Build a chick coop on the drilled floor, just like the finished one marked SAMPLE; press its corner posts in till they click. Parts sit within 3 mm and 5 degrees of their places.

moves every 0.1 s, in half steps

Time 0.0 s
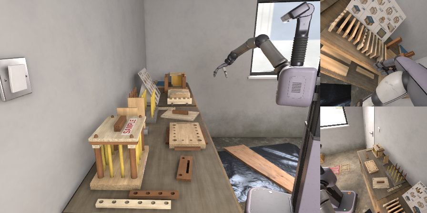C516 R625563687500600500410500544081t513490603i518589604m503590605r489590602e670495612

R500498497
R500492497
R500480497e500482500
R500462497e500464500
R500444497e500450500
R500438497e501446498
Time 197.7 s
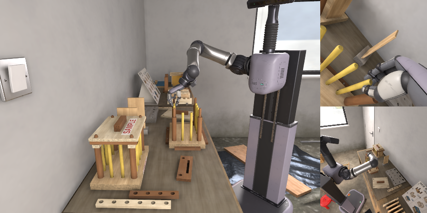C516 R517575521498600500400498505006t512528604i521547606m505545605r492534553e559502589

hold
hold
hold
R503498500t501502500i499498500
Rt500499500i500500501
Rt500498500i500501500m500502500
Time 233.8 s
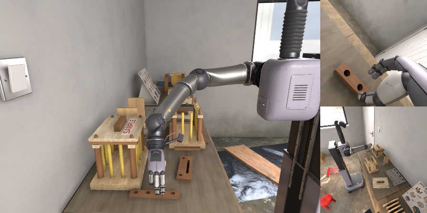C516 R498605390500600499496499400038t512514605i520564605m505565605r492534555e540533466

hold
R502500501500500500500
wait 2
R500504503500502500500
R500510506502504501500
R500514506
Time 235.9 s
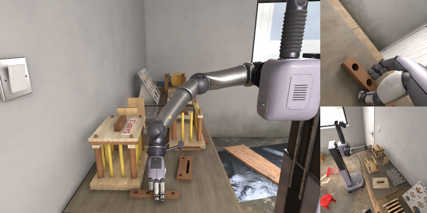C516 R497612391500600500495500400033t513516605i520561605m505562605r492534555e540537465

Rt500505500i500495500m500495500
Rt500505500i500496500m500495500
Rt500505500i500495500m500495500
Rt500505500i500495500m500495500
Rt500506500i500495500m500495500
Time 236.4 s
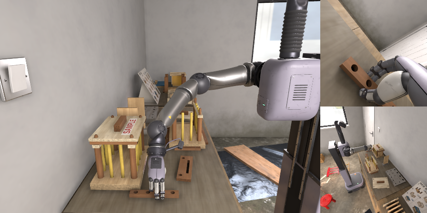C516 R497612391500600500495500400023t513520605i520555605m505555605r492534555e540537465

Rt500501500i500497500m500499500
Rt500506498i499499499m500498499
Rt501511497i499497499m500497498r500500498
Rt501514496i499496498m500495497
R503496500m500495498r500500497
R503478500i499494498m500494498
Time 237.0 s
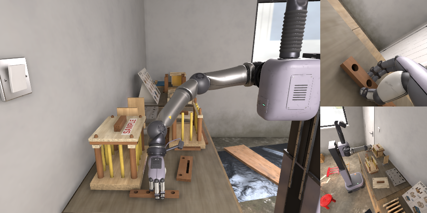C516 R498612391500600500495500400020t513522604i520554605m505554605r492534553e540537465

R506454500r500500498
R520434501i499494499r500500498
R543426505
R574436515r500500498
R600446527
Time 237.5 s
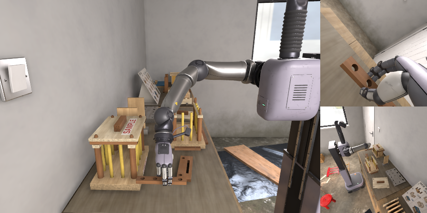C516 R506599392499600500494500400020t513522604i520554605m505554605r492534550e539524471

R606452548r500500498
R596450569500500497500
R574446589
R554444603r500501499
R537442610
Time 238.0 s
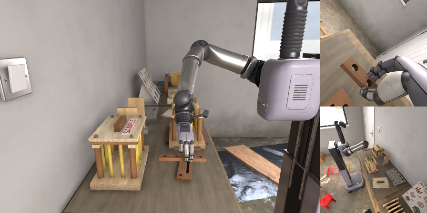C516 R522588409500600499494499400020t513522604i520554605m505554605r492535548e544504487

R529442614
R524444617
R521444617r500501499
R521444617
R521442617
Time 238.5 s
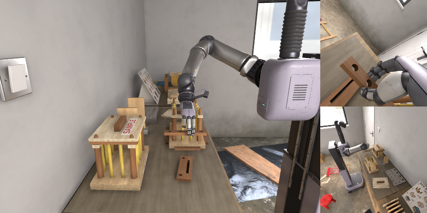C516 R527576435500600499494499400020t513522604i520554605m505554605r492536547e558499513

R521442617
R520442616
R521444617501500498500
R520444616
R520444616
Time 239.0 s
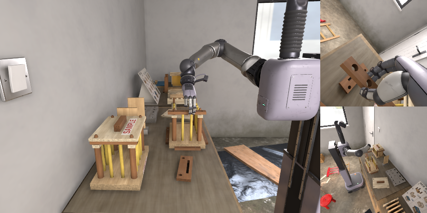C516 R532564460500600499494499400020t513522604i520554605m505554605r492536547e579503533

R519446613
R518464602
R514486585
R507514556
R503532531
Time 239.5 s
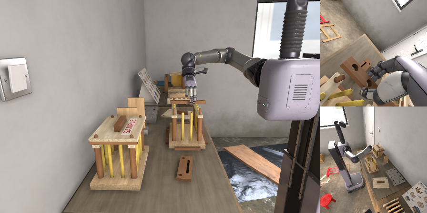C516 R535559478500600499494499400020t513522604i520554605m505554605r492536547e594513542

R500530513
hold
R500504500
hold
hold
R498504499497500500500
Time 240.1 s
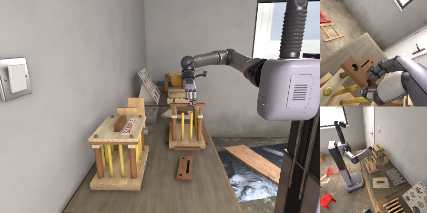C516 R535563480501600499494499400020t513522604i520554605m505554605r492536547e595515543

R497508497
R497516497496498499500t500511497
R498520499
R500526497
R501530498
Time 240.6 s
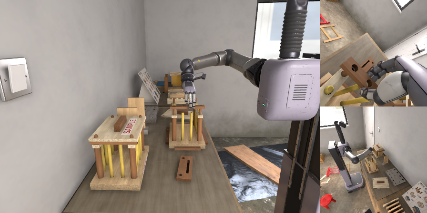C516 R534566480501600497495497400020t512522604i520554605m505554605r492536547e594516543

R501534498
R501534498
R500526497
R500518497
hold
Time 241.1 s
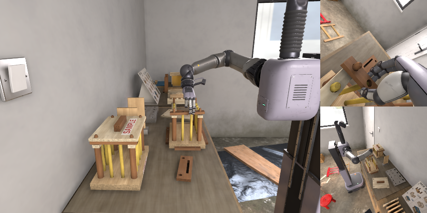C516 R535572480501600497495497400020t513522604i520554605m505554605r492536547e593517543

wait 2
R501500498t500508498i500495498m499495498
R501502498t500503500i500498500m500498500
R500500500t500499500i500501500m500501500
R500494500t500498500i500502500m500502500
R500472500t500497500i500504500m500504500
R500448494500498500500t500496500i500504500m500504500
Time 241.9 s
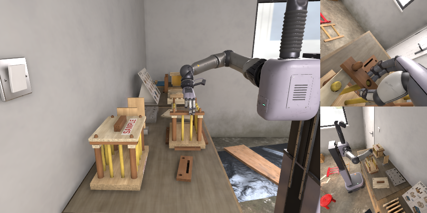C516 R534572480501600497495497400024t512520604i520557606m505557606r492536547e594517543

R497428482502488501500t500489500i500513500m500513500r500499504
R494428466502476501500t500481500i500519500m500519500
R487458450502464501500i500518500m500518500r500499504
R485496437500456500500r500499505
R483528433500452500500
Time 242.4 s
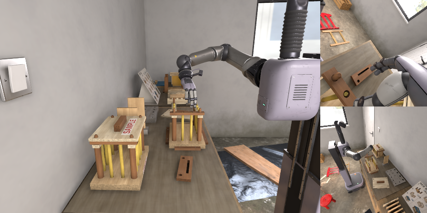C516 R533561473501600498513498401064t512501605i520578606m505577606r492534552e586508538

R483544433500452500500
R486550436500452500500r500500502
R486552436500452500500
R488550437500452500500
R486550436500452503500
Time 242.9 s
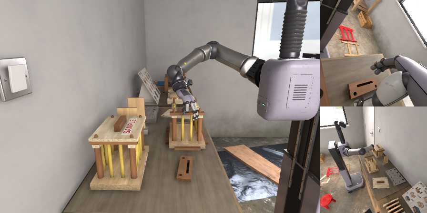C516 R529572459502600499548498412067t512500604i520579606m505579606r492534556e566505526

R486550436500452503500
R488550437500452503500
R488550437500452500500
R488548437499452502500
R486550436499452502500
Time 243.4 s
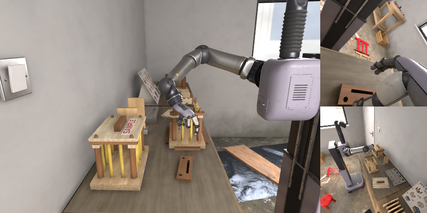C516 R526583446501600500576499435067t512500604i520579606m505579606r492534556e550510509

R488550437500454503500
R488550437502454501500
R486550439500452503500
R488558443500452503500
R490566450500456503500
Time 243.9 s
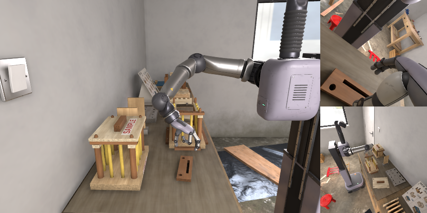C516 R523594433501600500594499466067t512500604i520579606m505579606r492534556e541519490

R494568464499468502500
R497562479499480502500
R499540492
R501520498
hold
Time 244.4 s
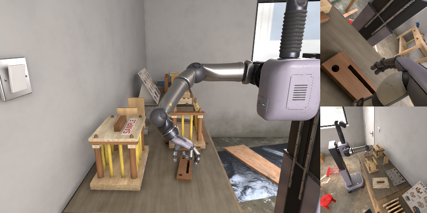C516 R522606428500600500598500481067t512500604i520579606m505579606r492534556e539528480

hold
R501498498
hold
R501502498
R503510500503500500500
R503520500
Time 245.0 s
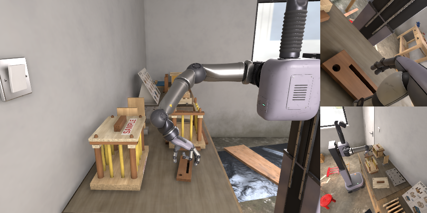C516 R522607428500600500598500481067t512500604i520579606m505579606r492534556e539528480

R503526500
R501526498
R501522498
R501516498
hold
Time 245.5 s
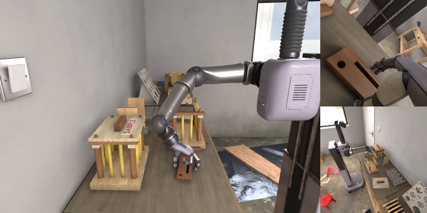C516 R522612428500600501598500481067t512500604i520579606m505579606r492534556e539532478

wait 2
Rt500504500i500498500m500496500
Rt500505500i500497500
Rt500505500m500496500
Rt500505500i500497500m500495500
Rt500505500i500497500m500495500
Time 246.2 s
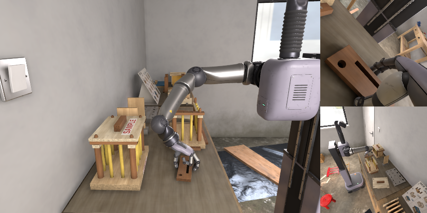C516 R522612428500600501598500481058t512505604i520576606m505574606r492534556e539532478

Rt500505500i500497500m500495500
Rt500505500i500497500m500495500
Rt501500500i500497500m500495500
Rt500499500i500497500m500500499
Ri500496499
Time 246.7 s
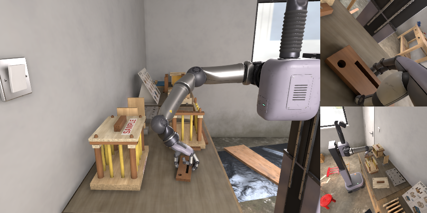C516 R522612428500600501598500481051t513507604i520571606m505570606r492534556e539532478

Ri500496500
Ri500499500
Rt500505500i500499500m500498500r500500499
Rt500510500i500497500m500496500r500500498
R501494498t501513499i499495499m500494499
R501474498r500500497
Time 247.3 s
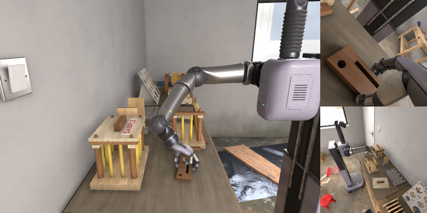C516 R522612428500600501598500481049t513508605i520570605m505570605r492534554e539532478

R502448501t501512499i499493499m500493499
R502416501500492500500r500500498
R502392504500484500500i500493500r500500498
R504378514500472500500r500500498
R505378525500462500500
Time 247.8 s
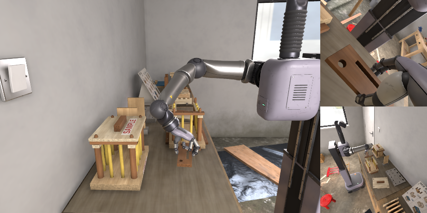C516 R522594429500600500599500489048t513509605i520569605m505569605r492534551e540521481

R508386541501456498500t500512499r500500498
R509392552501454498500
R508400565501452498500
R509406573501452498500r500501498
R511416583501454498500
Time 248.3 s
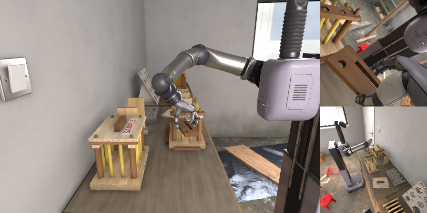C516 R523571441500600500597500524048t513509605i520569605m505569605r492534549e543508488

R512424591501454498500
R511434598500454500500e542448559
R511444604500452500500r499501499e551436554
R515458609501452498500e561426546
R515468612501454498500e567426541
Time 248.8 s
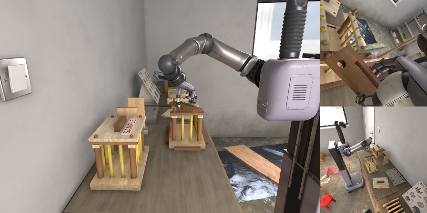C516 R525558462500600500583500556048t513509605i520569605m505569605r491536547e553495501

R515480615501454498500e570432538
R514488617500454500500e574438536
R515494618500454500500e574454542
R515498618501454498500
R514498619503452500500
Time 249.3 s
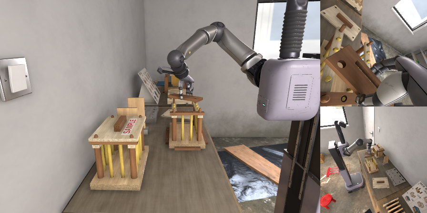C516 R528555488500600500559500581048t513509605i520569605m505569605r491536547e569484510

R513500618503452500500
R513500618502452501500
R514500617500454500500
R514498619500454500500
R514500619503454500500e592564580
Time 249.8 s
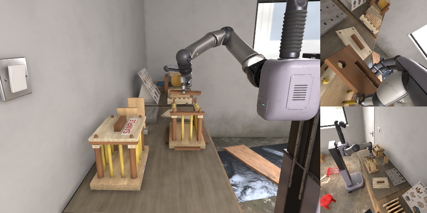C516 R531555514500600499528501596048t513509605i520569605m505569605r491536546e586489528

R512512613503460500500e584578574
R511526598503470500500
R507542566502482501500
R503548537502490501500
R500538513
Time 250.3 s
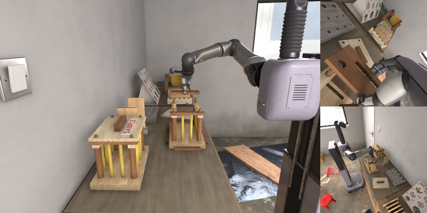C516 R533561533500600500507500600048t513509605i520569605m505569605r491536546e599503540

hold
hold
R501500498
hold
hold
R500500497498498499500
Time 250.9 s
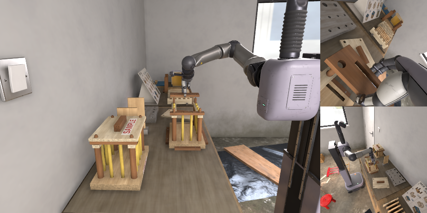C516 R533563534500600500506500600048t513509605i520569605m505569605r491536546e599505541

R500502497t502512499
R500508497497498500500
R500516497
R500524497
R501530498
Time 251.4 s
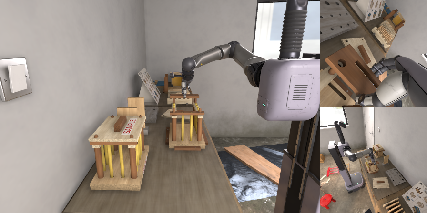C516 R533566533500600499505501600048t514509605i520569605m505569605r491536546e599506541

R500534497
R500534497
R500526497
R500516497
R500508497
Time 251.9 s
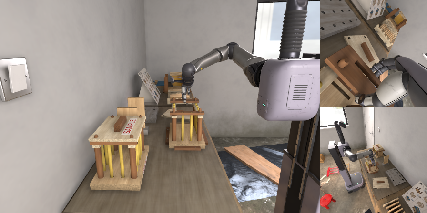C516 R533572533500600499505501600048t514509605i520569605m505569605r491536546e597507541

Rt500512499
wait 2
R501500498t500509500i499495500m500496500
Rt500503500i500498500m500498500
Rt500499500i500501500m500501500
R500496497t500498500i500502500m500502500
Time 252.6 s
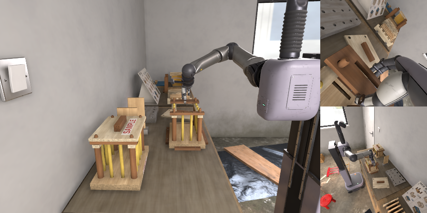C516 R533573533500600499505501600050t513507605i520570605m505570605r491536546e597507541

R500490497t500497500i500504500m500504500
R500482497t500496500i500505500m500504500
R500474497t500495500i500506500m500506500r500499504
R501470498
R501476498r501499504
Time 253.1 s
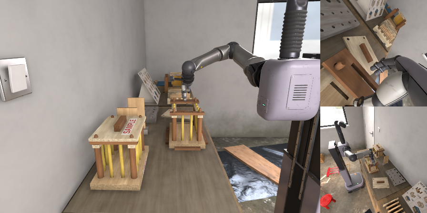C516 R533569533500600499505501600062t513502605i520577605m505576605r491535550e598506541

Rr501499505
hold
Rr500499504
hold
hold
R493472496t500507500i500492500m500492500
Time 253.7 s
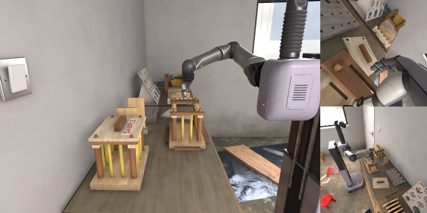C516 R533568533500600499505501600063t513501605i520577605m505577605r492534555e599506541

R481448494502500501500t500511500i500489500m500488500
R449440489502500507500t500511500i500489500m500488500
R417450480502500510500t500510500i500488500m500488500
R389466474502500513500t500510500i500489500
R374476469501498514500t500510500i500494500
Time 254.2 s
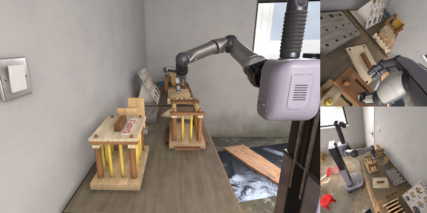C516 R521558531495600500506500600033t513515605i520560606m505561605r492534555e590497535

R368482470500498516500t500500499
R367482468501498517500t500504499i499496499m500495499r500500499
R367482468501500517500t500501500i500498500m500499500r500500501
R368482467501500517500t500507499i500497499m500498499r500500499
R368482470501500517500t500510498i500496499m500498499r500500498
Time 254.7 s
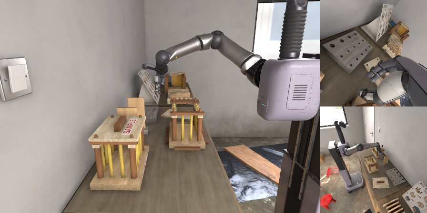C516 R492554525485599501505500600023t513521604i520556605m505557605r492534555e569493520

R370484471501498517500t500501500i499500500m500499500r500501500
R383496474503498515500i500502501m500501501r500500501
R399510477502500513500
R432530484502500510500
R462540492
